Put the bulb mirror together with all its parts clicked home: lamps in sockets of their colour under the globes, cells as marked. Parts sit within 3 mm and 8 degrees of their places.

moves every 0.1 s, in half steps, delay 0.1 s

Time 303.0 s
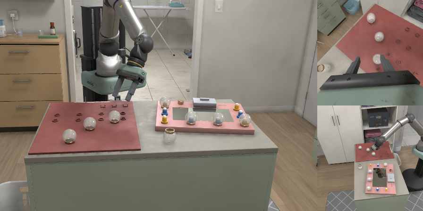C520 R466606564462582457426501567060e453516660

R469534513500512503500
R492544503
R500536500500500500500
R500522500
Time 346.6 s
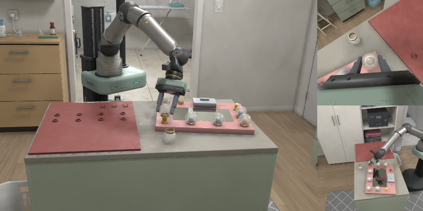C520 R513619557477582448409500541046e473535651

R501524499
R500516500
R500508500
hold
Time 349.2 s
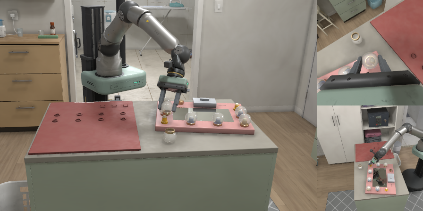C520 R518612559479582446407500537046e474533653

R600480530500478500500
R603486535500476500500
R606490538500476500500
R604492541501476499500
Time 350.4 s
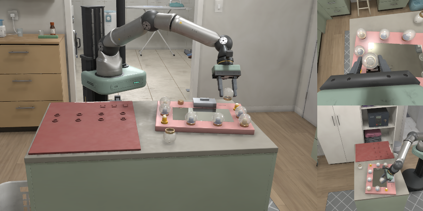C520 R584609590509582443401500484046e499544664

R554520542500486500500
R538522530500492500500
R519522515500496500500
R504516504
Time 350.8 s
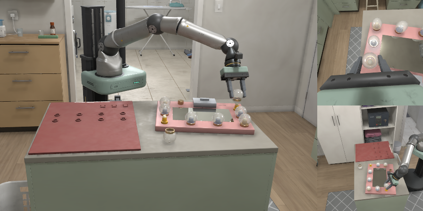C520 R592614596513582444403499477046e504548666

R500508500
R500504500
hold
hold
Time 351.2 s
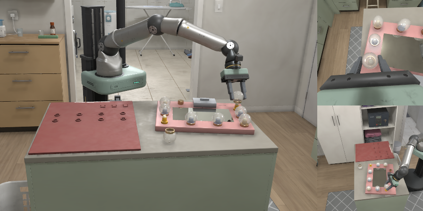C520 R592615596513582444403500477046e504548666

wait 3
R500512500
R500524500
R500532500
R500530500
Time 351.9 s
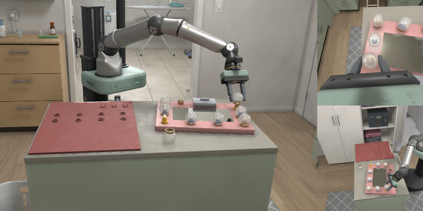C520 R592619596513582444403500477046e505550666

R499524499
R499516499
hold
hold
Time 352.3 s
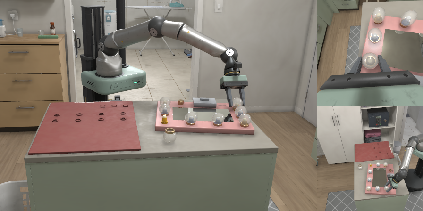C520 R592623596513582444403500477046e505551666

hold
R500510500
R500518500
R500522500
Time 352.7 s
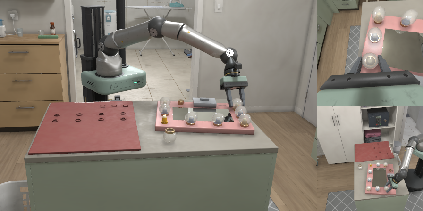C520 R592624596513581443403500477046e505552666

R500530500
hold
hold
R500514500
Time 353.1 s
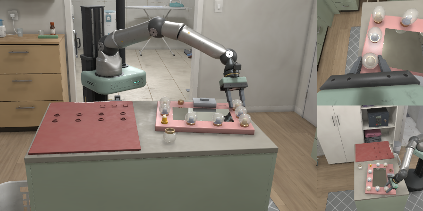C520 R592624596514581443403500477046e506552666

R500500500
R500496500
hold
hold
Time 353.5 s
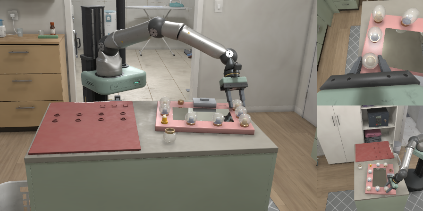C520 R592624596514582444403500477046e505552666

R500498500500500500510
R500498500500500500508
hold
R500498503
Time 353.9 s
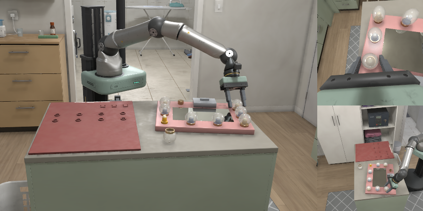C520 R592624596514582444403501477054e505551666

R499484501
R499470499
R495458493503504497500
R491454483505512491500
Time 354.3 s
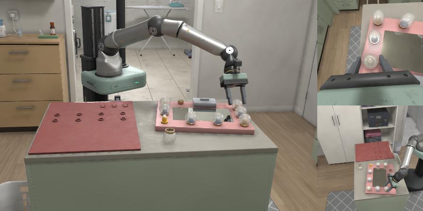C520 R592618596514582444402501478054e504549666

R474462463509528478500
R461476445514540467503
R452484434518548462500
R450490433520550461503e459504459
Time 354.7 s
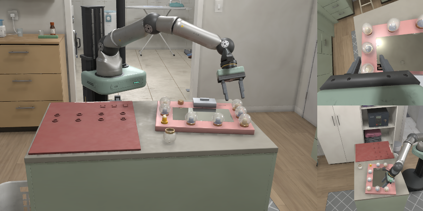C520 R584612585517584449403524507057e498547661

R450494433520552461500
R446494434520552461500
R446494437518552460500
R442494436518552460503
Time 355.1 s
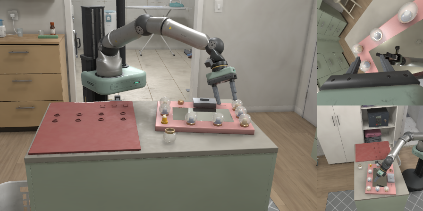C520 R573610570524585453426547548059e488547653

R441498437520550461500
R439500439520550461500
R438500440520550461500
R437500442522550461500
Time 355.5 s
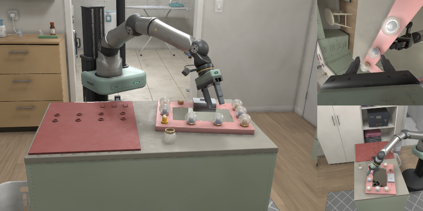C520 R559610556532584455468554578062e478547647

R434502442522550461500
R432502441521550459500
R431502445521550459500
R428504445521550459500
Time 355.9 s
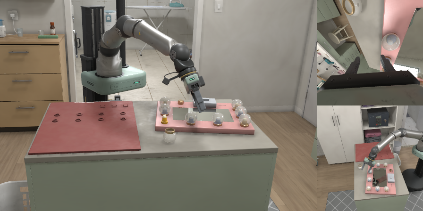C520 R544610544540580455517542589062e467548641

R426506448521548459500
R424508449521546459500
R427510452521544462500
R435512459518538465500
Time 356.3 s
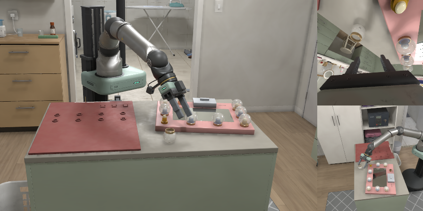C520 R527612532547574452557515580062e455551637

R449518470513528474500
R464524480509520481500
R484524491504510490500
R494518497
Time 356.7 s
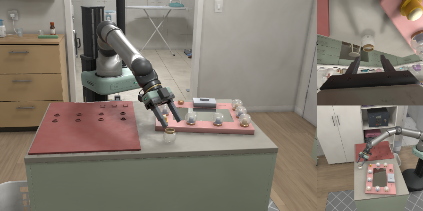C520 R519616527550571450571500571062e449554635

R500510500
R500504500
hold
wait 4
R499516501
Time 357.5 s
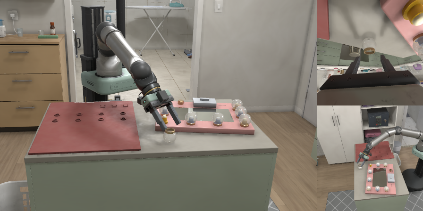C520 R519618527550571450571500571062e449554635

R499536501
R500548500
R500548500
R500538500
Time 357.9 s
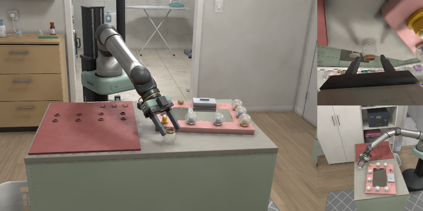C520 R519626528550571450571500571062e449559633

R500524500
R500510500
hold
hold
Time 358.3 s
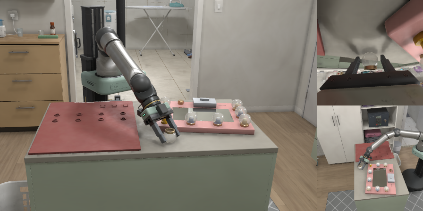C520 R519630528550571450571500571062e449561633

R500500500500500500488
hold
hold
hold
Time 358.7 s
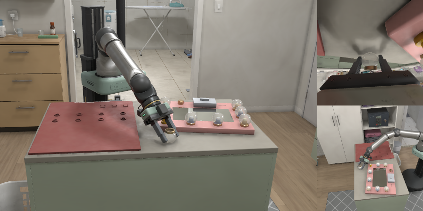C520 R519630528550571450571500571050e449561633

R500500500500500500483
hold
hold
hold
R500484500
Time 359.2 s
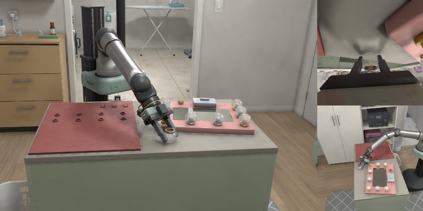C520 R519630528550571450571500571044e449561633

R497468503502500504500
R485454519504494520500e506456514
R473446538507488536500
R457454553511482551500
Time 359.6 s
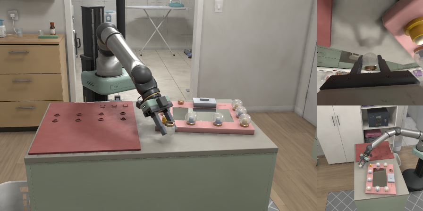C520 R516621532542578454567508574044e450551636

R446470562512478560500
R436480566515478563500
R432484568518478563500
R431490567520476561500
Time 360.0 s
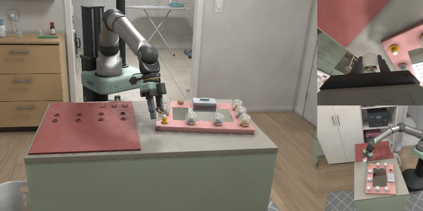C520 R503616546508594467545526586044e456539643

R426494565520476561500
R424498566522476561500
R426500563524476560500
R428502561527476560500
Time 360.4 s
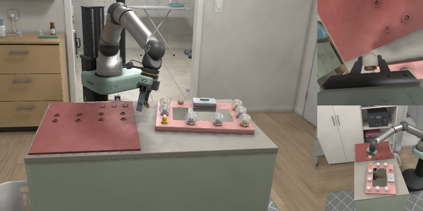C520 R486615560470593480516525595044e462534647

R432504560528476558500
R439510552528480553500e521508503
R448514545525484547500
R463522534520488537500
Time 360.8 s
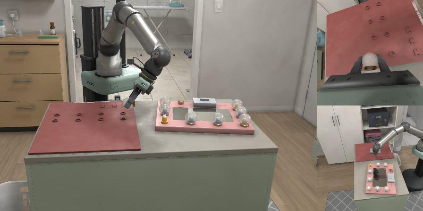C520 R472616571438578490493508599044e467535649

R478526524514490526500
R486524512
R496520504503500503500
R499512501501500501500
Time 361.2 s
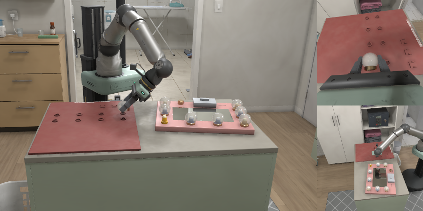C520 R469621574430570492489501599044e469537648

R500504500
hold
hold
hold
hold
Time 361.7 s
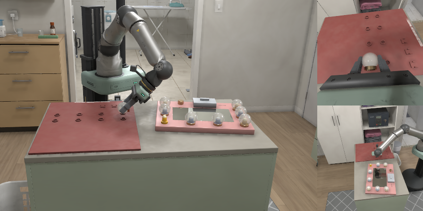C520 R469622574429570492488500599044e470538648

hold
R500512500500496503500
R499522499499494504500
R500524497
R500520500
